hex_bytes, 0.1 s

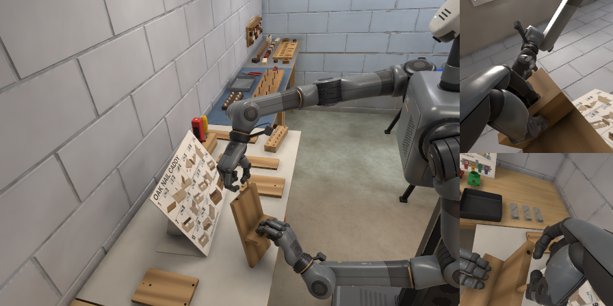R -22 609 705, 17 98 -13, -73 4 -68, 7, tips 17 30 107, 25 63 109, 6 44 74, -13 40 67. L 48 749 657, -77 17 62, 7 98 -18, 9, tips 17 -32 123, 25 -58 125, 6 -57 124, -13 -56 121. Base. Camera 892, -5 57 82, 100 8 0

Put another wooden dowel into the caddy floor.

8057F7845800800800EE4800800800800800800800800800800800800800800800800800800FFF800800800800800800800800800800800800800800800
